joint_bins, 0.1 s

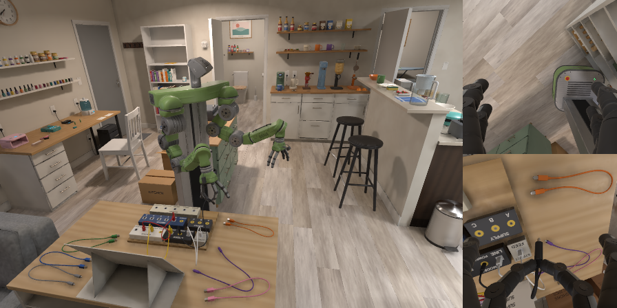R joints -3 -38 72 95 58 -147 32, 433 -186 993, 29 -1 -96, 83 50 25, 126, tips 18 -83 142, 18 82 143, -18 6 144, -18 -11 146. L joints 34 -40 96 62 75 -165 132, 362 386 990, 0 0 -100, 0 -100 0, 126, tips 18 74 147, 18 -74 147, -18 -74 147, -18 74 147. Torso joints 735. Base. Camera 1397 -765 1775, -73 54 -43, 61 79 -4

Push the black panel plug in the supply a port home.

113 130 107 140 98 137 115 255 128 128 128 128 128 128 128 128 128 128 128 128 128 128 128 128 128 128 128 255 128 128 128 128 128 128 128 128 128 128 128 128 128 128 128 128
